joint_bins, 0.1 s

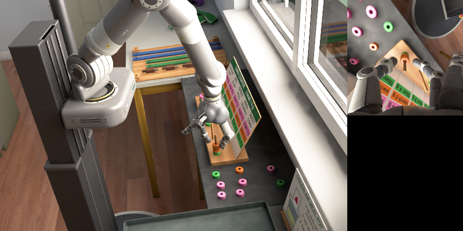R joints 25 40 32 131 -64 28 -98, 449 34 90, 0 0 -100, -83 55 0, 40, tips 0 -33 176, 30 121 160, 0 30 179, -30 124 157. Torso joints 878. Camera 531 -1227 1083, -14 81 -56, 99 10 -11

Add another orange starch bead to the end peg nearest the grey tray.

144 126 137 130 132 130 104 67 128 128 128 128 128 128 128 128 128 128 128 128 128
